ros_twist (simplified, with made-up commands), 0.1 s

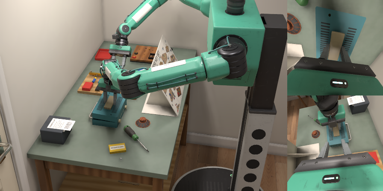R 596 -160 207, 8 70 -71, 99 -11 0, 42. L 617 -28 88, 6 -3 -100, 99 -12 6, 37. Base. Camera 278 1639 1245, 8 -83 -55, -100 -10 0

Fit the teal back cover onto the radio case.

right_twist: {linear: {x: 0.000, y: 0.000, z: 0.000}, angular: {x: 0.00, y: 0.00, z: 0.00}}
right_gripper: {position: 0.042}
left_twist: {linear: {x: 0.006, y: -0.004, z: -0.007}, angular: {x: 0.06, y: -0.04, z: 0.04}}
left_gripper: {position: 0.000}
cmd_vel: {linear: {x: 0.000, y: 0.000}, angular: {z: 0.00}}
